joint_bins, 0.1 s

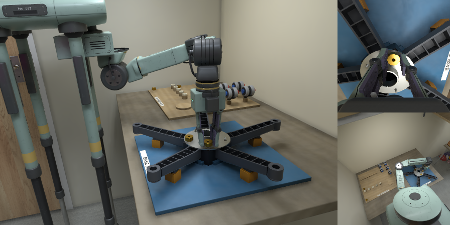R joints 15 105 85 97 -105 -93 -18, 441 -468 91, 0 0 -100, -100 10 0, 25. Torso joints 595. Base. Camera 181 -1066 419, 23 91 -35, 96 -26 -6

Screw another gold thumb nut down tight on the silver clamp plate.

129 126 126 128 130 125 168 44 128 128 128 128
